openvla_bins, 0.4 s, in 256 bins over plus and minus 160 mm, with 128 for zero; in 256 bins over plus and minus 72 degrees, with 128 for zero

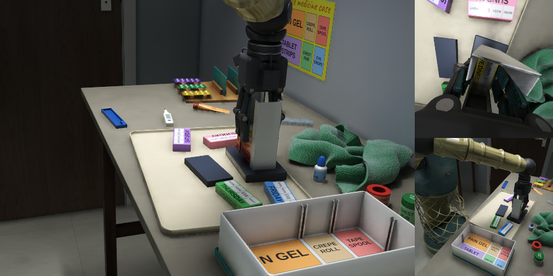R 99 -18 976, -5 93 36, 97 -5 25, 49. Camera 419, 5 -93 -36

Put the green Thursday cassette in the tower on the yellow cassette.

128 122 126 128 128 128 116
